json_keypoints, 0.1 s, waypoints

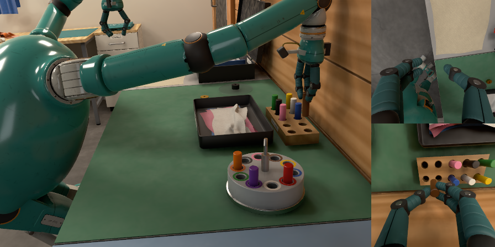R 566 -599 123, 0 1 -100, 54 84 1, 7, tips 0 -12 145, 12 13 146, -12 11 146. L 426 245 232, 1 0 -100, 71 -71 0, 42, tips 0 30 146, 12 -29 147, -12 -29 146. Base. Camera -164 -1115 433, 51 76 -40, 81 -58 -7
{"right": {"points": [565.8, -600.1, 242.8, 558.1, -610.4, 122.7, 573.0, -587.4, 122.9], "thumb": [0.0, -12.4, 145.2], "index": [11.5, 13.1, 146.4], "middle": [-11.5, 11.0, 146.3]}, "left": {"points": [425.2, 244.1, 352.4, 448.1, 222.8, 232.5, 404.3, 266.5, 232.3], "thumb": [0.0, 30.0, 145.5], "index": [11.5, -29.0, 146.7], "middle": [-11.5, -29.0, 146.5]}, "base": [0.0, 0.0, 0.000]}

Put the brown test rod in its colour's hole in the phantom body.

{"right": {"points": [484.9, -639.4, 269.2, 481.1, -646.4, 149.1, 490.5, -628.8, 149.4], "thumb": [0.0, -4.3, 142.0], "index": [11.5, 6.1, 143.4], "middle": [-11.5, 4.8, 144.2]}, "left": {"points": [425.1, 244.1, 352.4, 448.1, 222.7, 232.5, 404.1, 266.5, 232.3], "thumb": [0.0, 30.2, 145.5], "index": [11.5, -28.3, 146.6]}, "base": [0.0, 0.1, 0.000]}
